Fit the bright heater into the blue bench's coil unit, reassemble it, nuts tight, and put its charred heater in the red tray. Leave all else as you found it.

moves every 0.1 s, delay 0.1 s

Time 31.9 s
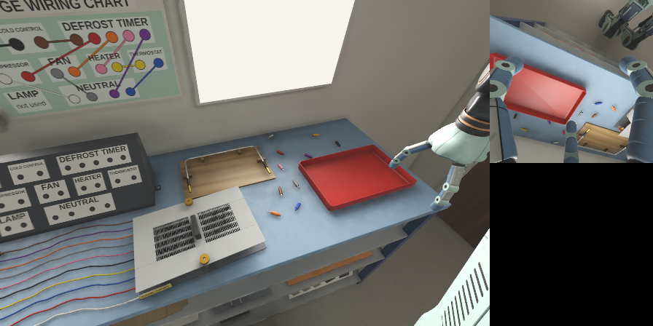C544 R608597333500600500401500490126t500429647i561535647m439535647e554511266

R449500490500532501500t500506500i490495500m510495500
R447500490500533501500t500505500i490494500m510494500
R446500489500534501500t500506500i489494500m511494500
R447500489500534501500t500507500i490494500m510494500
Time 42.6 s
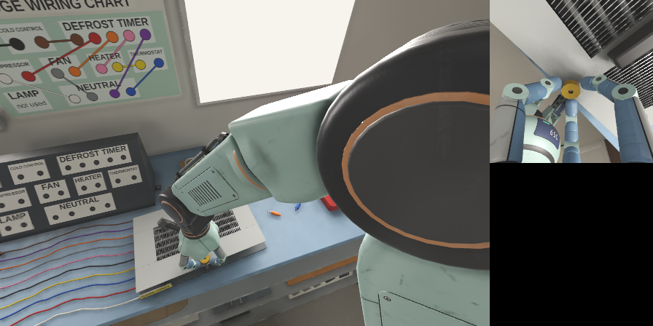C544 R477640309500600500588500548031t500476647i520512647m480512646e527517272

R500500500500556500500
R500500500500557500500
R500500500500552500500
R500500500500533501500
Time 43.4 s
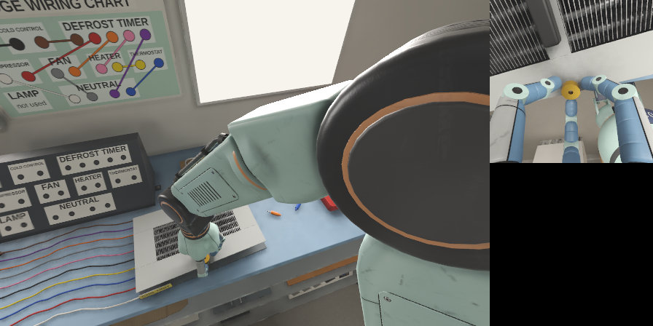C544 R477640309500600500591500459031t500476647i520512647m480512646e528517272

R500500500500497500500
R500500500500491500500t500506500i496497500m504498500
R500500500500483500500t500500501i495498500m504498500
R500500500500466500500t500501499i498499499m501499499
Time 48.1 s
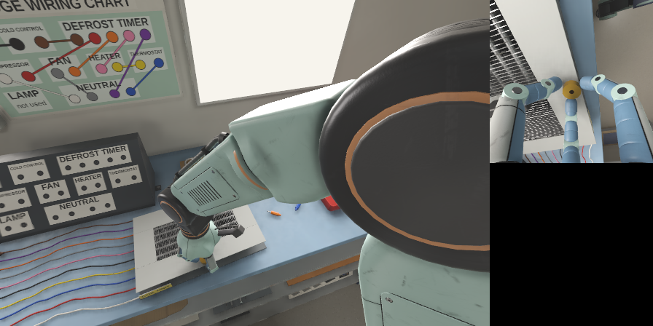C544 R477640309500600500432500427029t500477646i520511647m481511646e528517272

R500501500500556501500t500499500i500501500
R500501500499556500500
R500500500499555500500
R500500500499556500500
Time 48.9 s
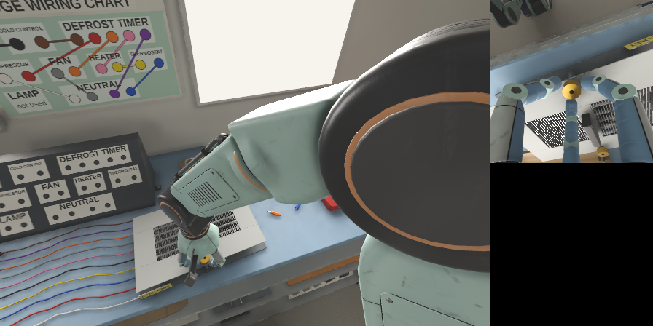C544 R477640309500600500434500575031t500476646i520512647m480511646e528517272

R500500500500556500500
R500500500500556500500
R500500500499556500500
R500500500499556500500
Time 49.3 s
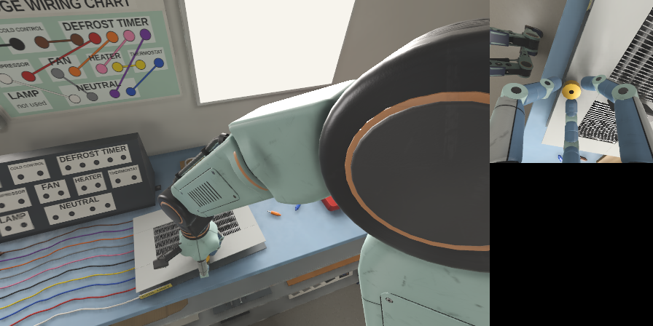C544 R477640309500600500502500600031t500476646i520512647m480511646e528517272

R500500500500555500500
R500500500500557500500
R500500500500556500500
R500500500500556500500
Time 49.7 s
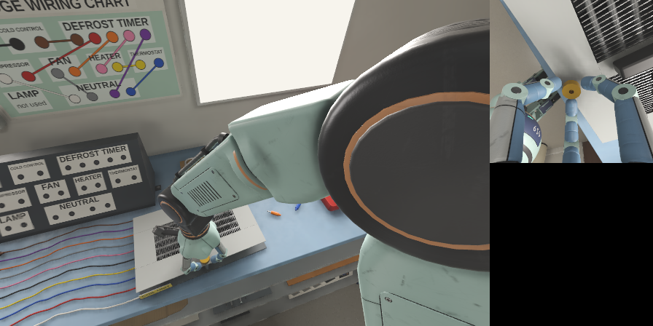C544 R477640309500600500575500566031t500476646i520512647m480511646e528517272

R500500500500557501500
R500500500500557501500
R500500500499556500500
R500500500499551500500
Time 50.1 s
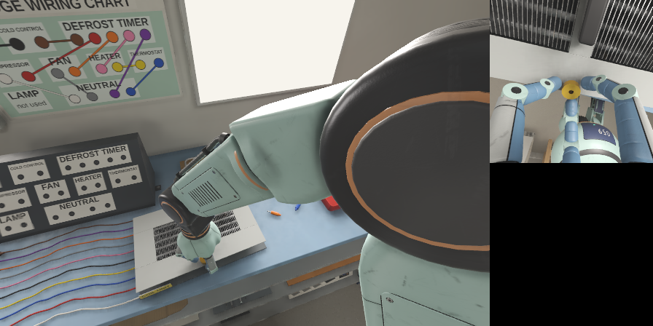C544 R477640309500600500599500488031t500476646i520512647m480511646e528517272

R500501500500533500500
hold
R500500500500502500500
hold
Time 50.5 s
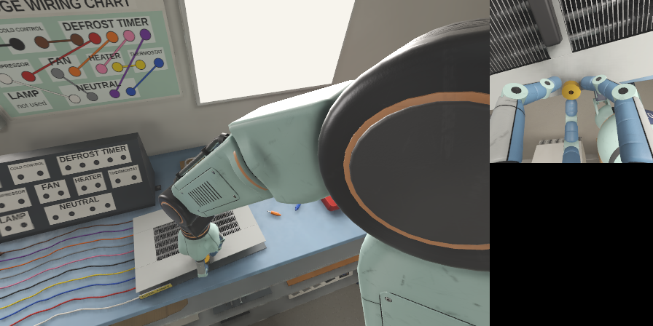C544 R477640309500600500591500459031t500476646i520512647m480511646e528517272

Rt500505500i496497500m504498500
R500500500500498500500
R500500500500496500500i495497500m504498500
R500500500500492500500t500505500i495498500m504498500
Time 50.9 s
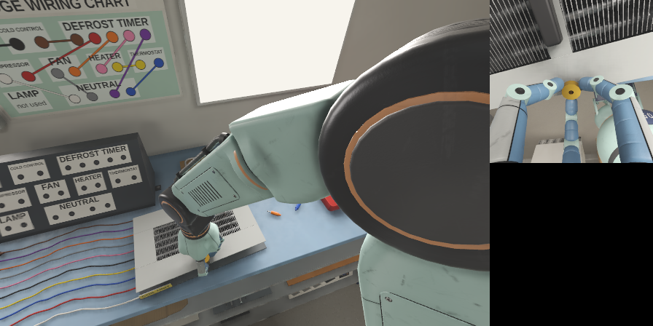C544 R477640309500600500592500462023t500481647i517509647m483510647e528517272

R500500500500484500500t500501500i497499499m502499499
R500500500501467500500t500505498i493496496m507496497
R500500500501450500500t500508496i489492493m511494494
R500500500500442499500t500510495i489491493m512493493
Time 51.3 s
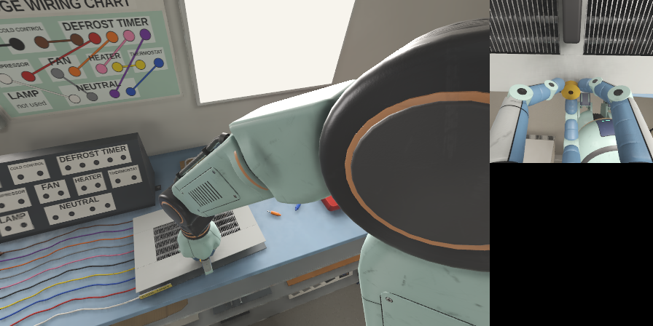C544 R477640309500600500600500508021t500482647i515510646m484509646e528517272

R500500500500440499500m511494494
R500499499500440500500
R500499499500440500500t500509496
R500499500501440500500i490491494
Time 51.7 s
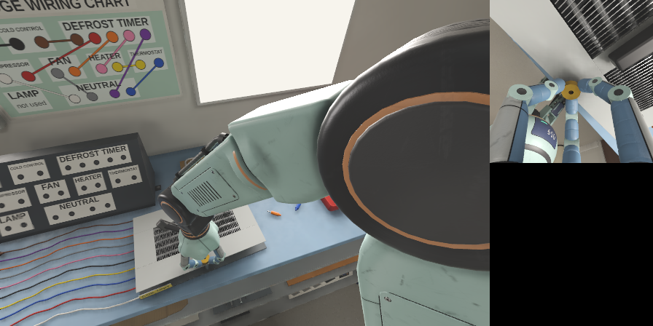C544 R477640309500600500557500582020t500482646i515510646m485509646e527517272

R500499500501440500500
R501499500500440500500
R501499500500440500500
R500499500500441500500
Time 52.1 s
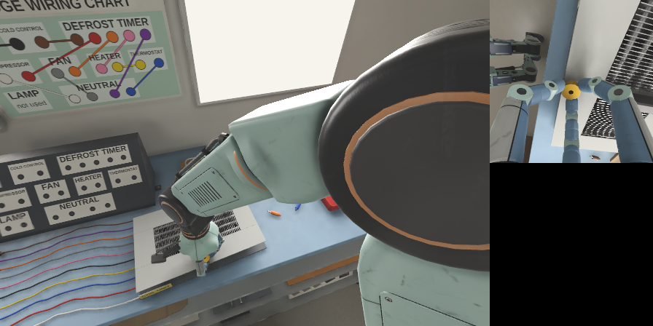C544 R477640309500600500472500596020t500482646i515509646m485509646e528517272

R500499499501440500500
R501499500501441499500
R501499500501441499500
R501499500500440500500
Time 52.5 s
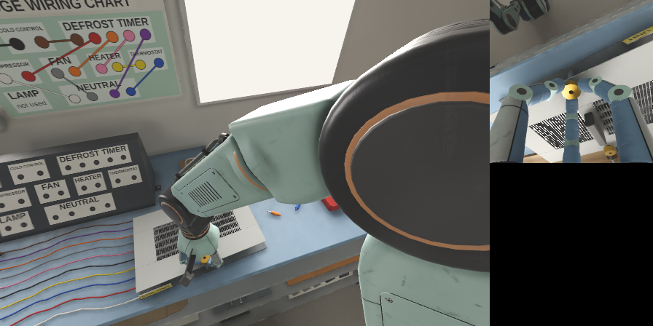C544 R477640309500600501408500539020t500482646i516509646m485510646e528517272

R501499500500440500500
R501499500501441500500
R500499500501441499500i489490494m509492495
R500499500501440499500
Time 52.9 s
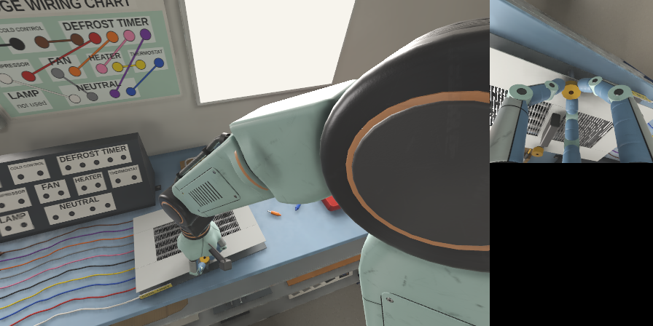C544 R477640309500600500411500454020t500482646i516509646m485510646e528517272

R501499500500439500500
R501499501500440500500
R500499501501440500500
R500499501501440500500
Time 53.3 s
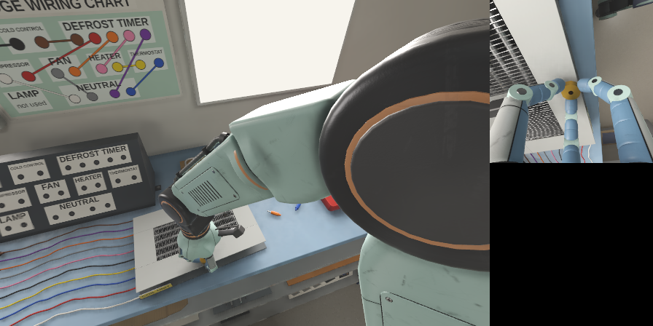C544 R477640309500600500481500402020t500482646i515509646m484509646e528517272

R500499501501441500500
R500499500501441500500
R500499500500445500500
R500499500500464500500i491490494m510494495
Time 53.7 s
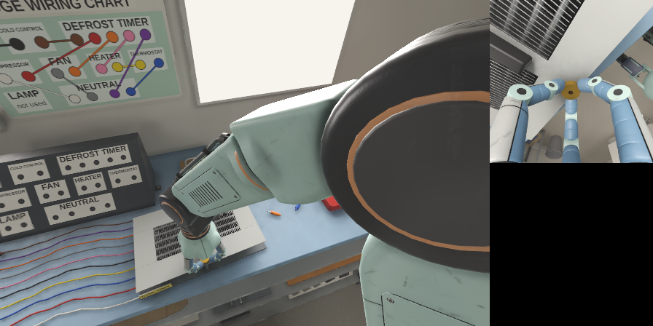C544 R477640309500600500562500421020t500482646i515509646m484509646e528517272

hold
hold
hold
R499499500500503500500t500505498i495495497m505497498
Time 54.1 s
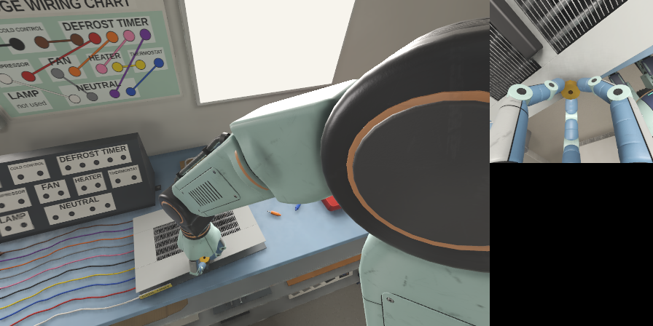C544 R477640309500600500571500429020t500482646i516508646m485509646e528517272

R499499500500509500500t500501500i499500500m500499500
R500500501500527500500t500498500i502501500m498501500
R500500501500545500500t500496500i503502500m496501500
R500500500499554500500
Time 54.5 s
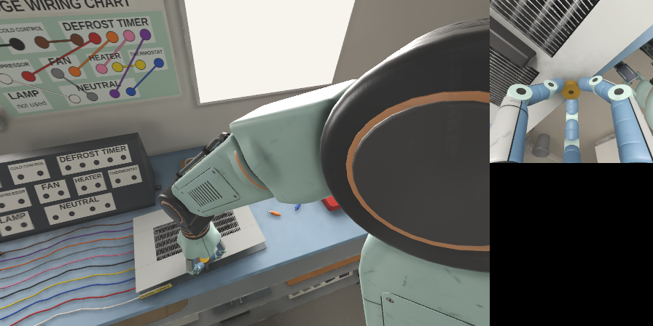C544 R477640309500600500539500408025t500479647i518509647m482511647e528517272

R500500500499556500500
R500500500500557500500i502501500
R500500500500557500500i501501500m499501500
R500500499499556500500t500499500
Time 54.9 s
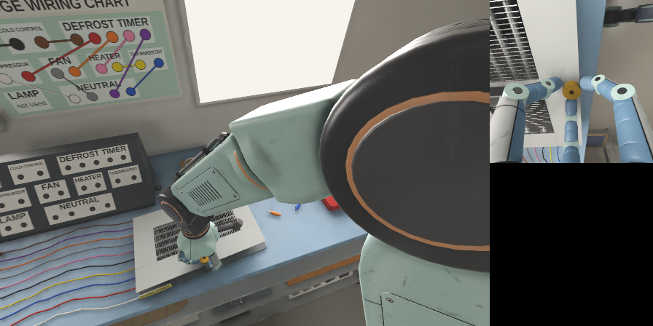C544 R477640309500600500458500409029t500477647i520511647m481511646e528517272

R500500500499557500500
R500500500500556500500
R500500500500557500500
R500500500500556500500
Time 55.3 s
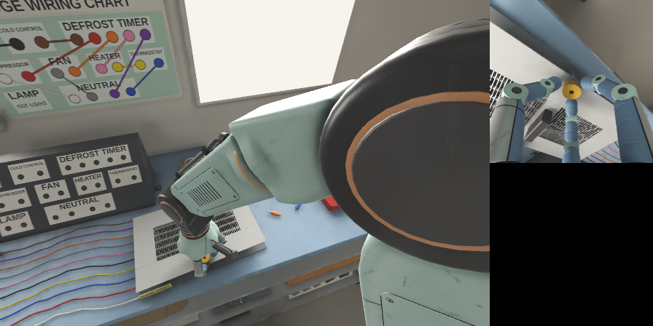C544 R477640309500600500404500471030t500476647i520511647m480512646e528517272

R500500500499556500500
R500500500499557501500
R500500500500557501500
R500500500500555500500
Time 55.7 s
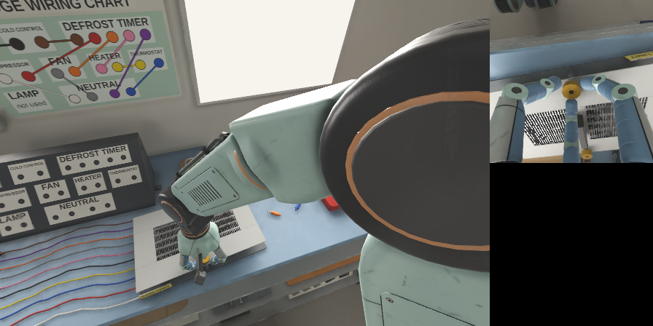C544 R477640309500600500415500552031t500476647i520511647m480512646e528517272

R500500500499556500500
R500500500499557500500
R500500500500556500500
R500500500500556500500
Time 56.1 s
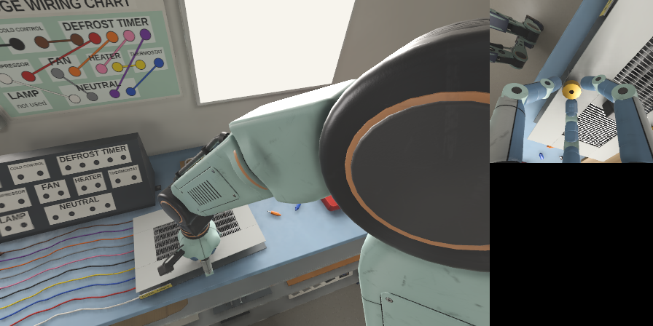C544 R477640309500600500481500598031t500476647i520511647m480512646e528517272

R500500500500556501500
R500500500500557501500
R500500500499556500500
R500500500499556500500
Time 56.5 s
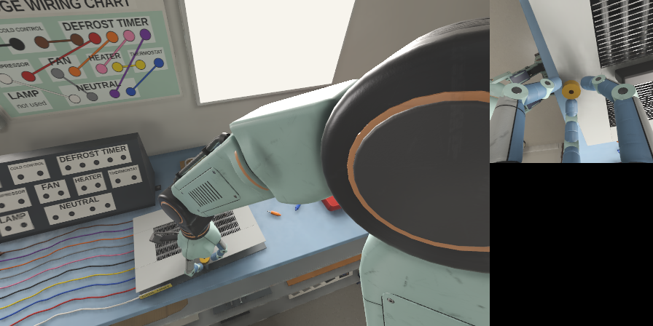C544 R477640309500600500561500579031t500476647i520511647m480512646e528517272

R500500500500556500500
R500500500500557500500
R500500500500557500500
R500500500500556500500
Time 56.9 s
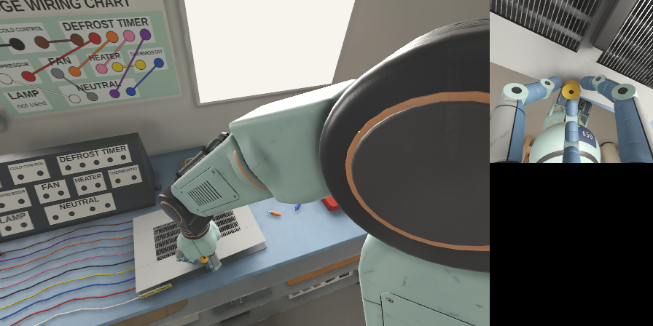C544 R477640309500600500600500508031t500476647i520511647m480512646e528517272

R500500500500552500500
R500500500500533500500
R500500500500512500500
hold
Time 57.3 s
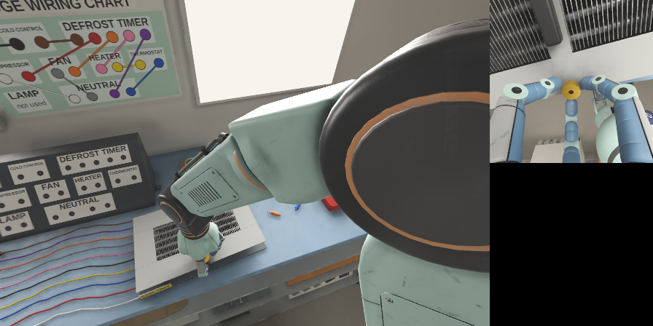C544 R477640309500600500591500459031t500476647i520511647m480512646e528517272

hold
hold
hold
R500501500
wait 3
R500500500500499500500t500505500i495498500m504497500
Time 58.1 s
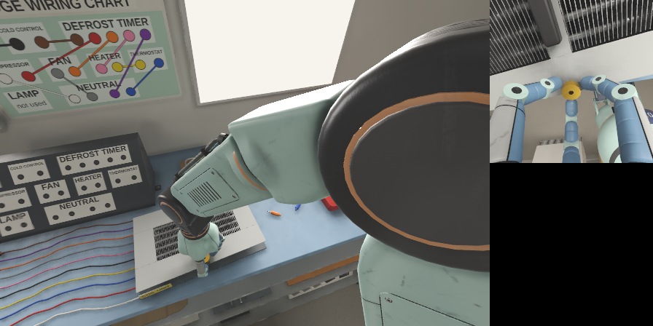C544 R477640309500600500591500459031t500476647i520511647m480512646e528517272

R500500500500497500500
R500500500500492500500t500505500i495497500
R500500500500484500500t500501500i495497500m504498500
R500500500500466500500t500502499i498498499m503499499
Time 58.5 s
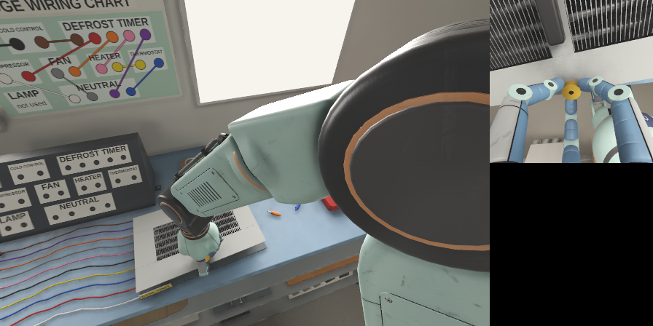C544 R477640309500600500596500472023t500480647i516510647m483509647e528517272

R500500500500450500500t500506497i493496496m508497496
R500500500500442500500t500509496i490492493m511495494
R500500500500440500500t500510496i488490493m512493494
R500499500500440500500i489490493
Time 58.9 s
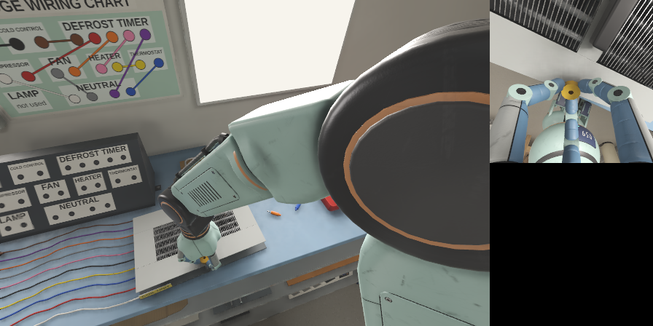C544 R477640309500600500587500549020t500482646i514510646m485509646e528517272

R500499500501439500500
R500499500501439500500
R500499500500440500500
R500499500500441500500
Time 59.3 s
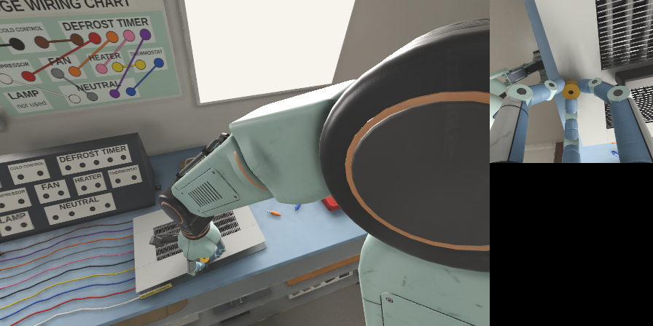C544 R477640309500600500517500599020t500482646i514510646m485509646e528517272

R500499499501440500500
R500499499501439500500
R500499499500440499500
R500499500500440499500i490489493
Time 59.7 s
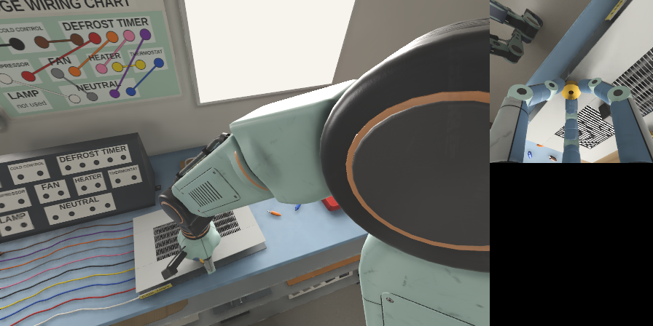C544 R477640309500600500433500575020t500482646i514510646m485509646e528517272

R501499500501440500500
R501499500501441500500
R501499499500441500500
R501499500500440499500
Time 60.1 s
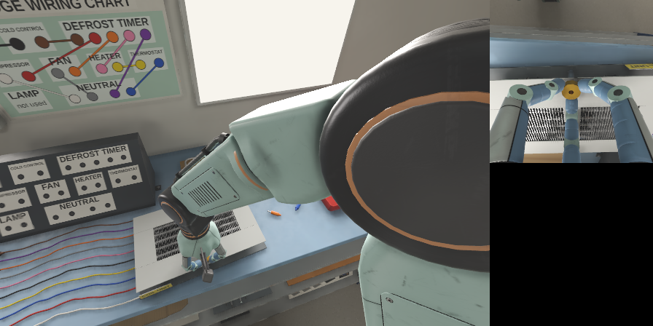C544 R477640309500600500400500496020t500482646i515510646m485509646e528517272

R501499500501440500500
R501499500501441500500
R501499500500441500500
R501499500500440499500
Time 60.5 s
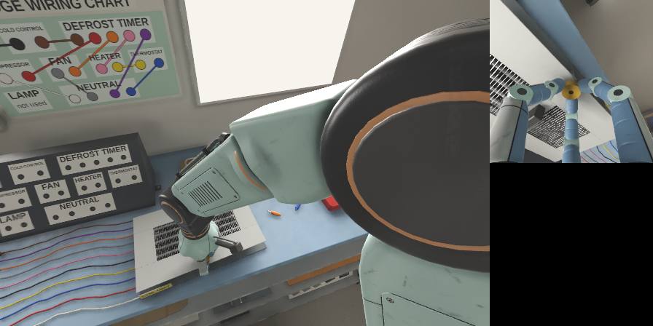C544 R477640309500600500441500419020t500482646i515510646m485509646e528517272

R501499500501440499500
R501499500501440500500
R501499501500441500500
R500499501500440500500i491488493m510493494
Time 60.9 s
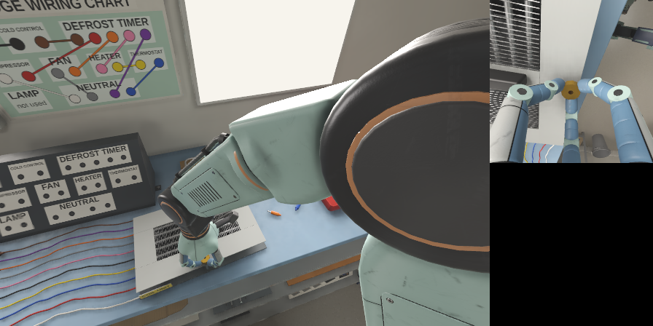C544 R477640309500600500526500403020t500482646i514510646m485509646e528517272

R500499501501445500500
R500499501501465500500
R500499501500487500500
hold
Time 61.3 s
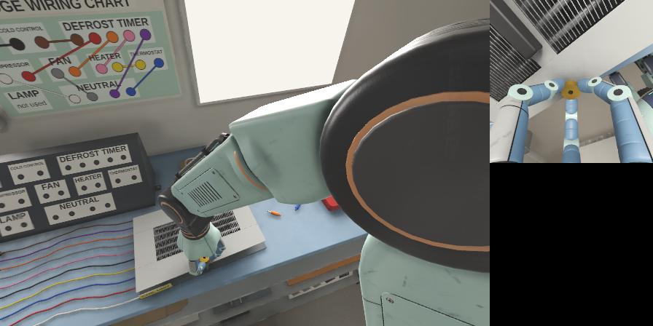C544 R477640309500600500571500430020t500482647i515509646m485509646e528517272

R500499501500500500500
Rt500507497i493492496m508495496
R500499501500503500500t500503499i498497499m503498499
R500499501500510500500t500499500i501501500m499501500
R500499501500529500500t500497500i503501500m497501500
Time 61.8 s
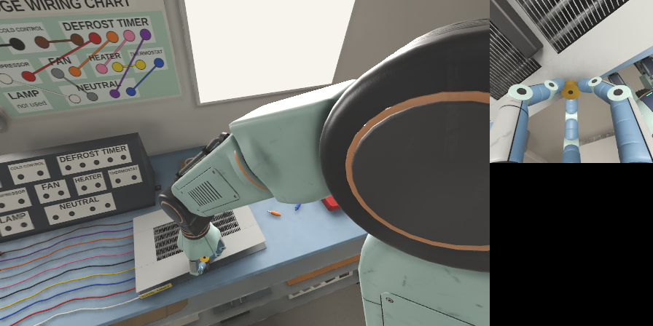C544 R477640309500600500569500428021t500481647i515509647m484509647e528517272

R500500501500547500500t500496500i503502500m497501500
R500500500500557500500
R500500500500559500500i502501500
R499500500500558500500i502501500m499501500
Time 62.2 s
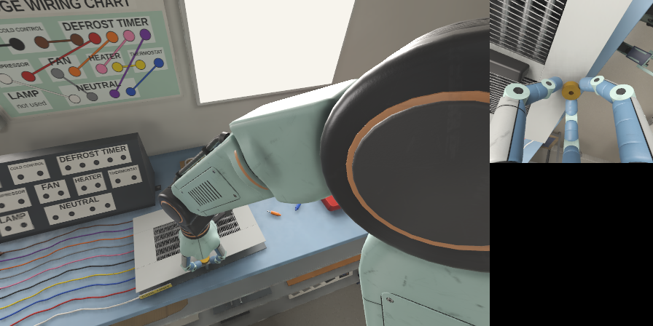C544 R477640309500600500507500400028t500477647i518511647m482511647e528517272

R499500500499558500500m499501500
R500500500499559501500
R500500500500558501500m499500500
R500500500500558500500m499500500
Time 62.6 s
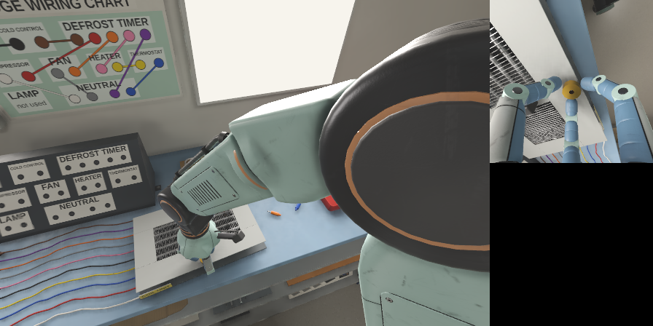C544 R477640309500600500428500430030t500477647i520512647m481512647e528517272

R500500500499558500500
R500500500499558500500
R500500500499557500500
R500500500500558500500
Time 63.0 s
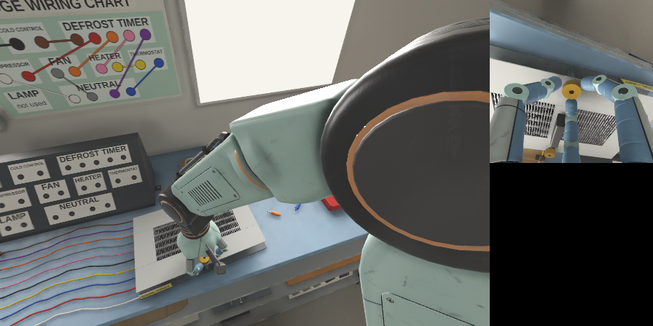C544 R477640309500600500400500509031t500477647i520512647m480512647e528517272

R500500500500559500500
R500500500500559500500
R500500500499558501500
R500500500499558501500
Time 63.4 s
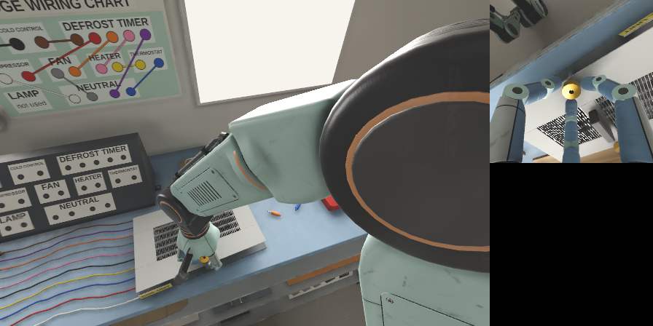C544 R477640309500600500443500582031t500477647i520512647m480512647e528517272

R501500500500558500500
R500500500500559500500
R500500500500555500500
R500500500500534500500
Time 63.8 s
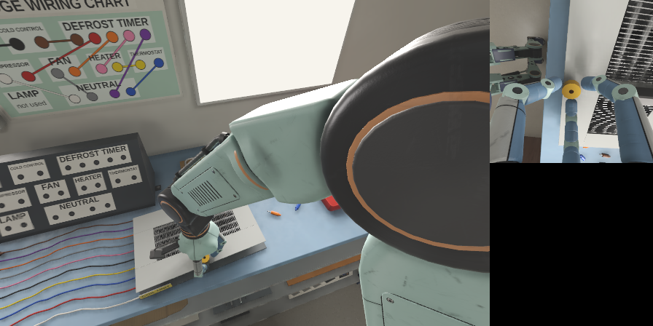C544 R477640309500600500525500597031t500477647i520512647m480512647e528517272

R500500500500512500500
hold
hold
R500500500500499500500t500506500i496497500m505497500
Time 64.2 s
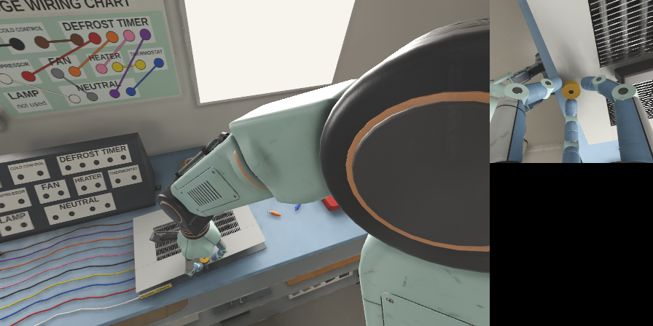C544 R477640309500600500544500590031t500477647i520512647m480512647e528517272

R500500500500497500500
R500500500500492500500t500506500i496497500m505497500
R500500500500484500500t500500499i495497500m505497500
R500500500500467500500t500504498i497498498m503498498
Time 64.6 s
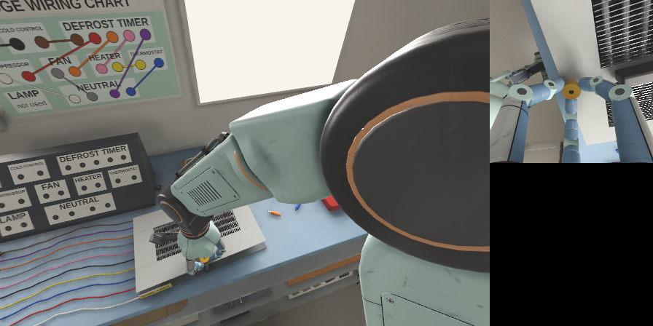C544 R477639309500600500536500593023t500481648i517510647m483509647e528517272

R500500500500452500500t500508497i493496496m508497496
R500500500500444500500t500510496i491494494m511496494
R500500500500443500500i490492494m512496494
R500500500501443500500t500509496i489491494m513495494
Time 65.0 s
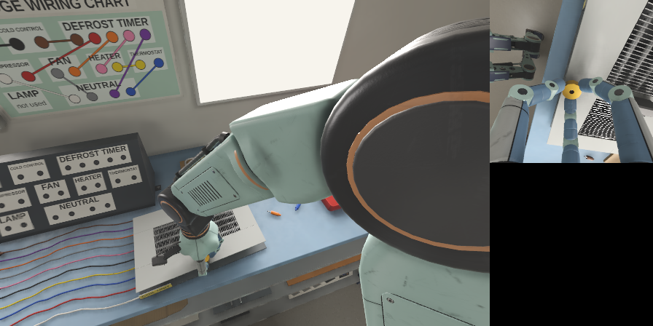C544 R477640309500600500467500594020t500483646i515510646m484508646e528517272

R500500500501442500500t500509496m514495493
R499499500500443500500i488491493m514496493
R499499500500443499500i489490493
R500500500501443500500
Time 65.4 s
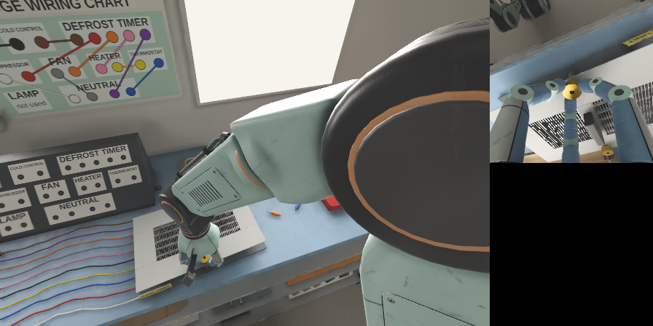C544 R477640309500600500407500537019t500483646i515510646m484508646e528517272

R500500499501443500500
R500499499500442500500
R500499499500443499500
R500499499501443500500
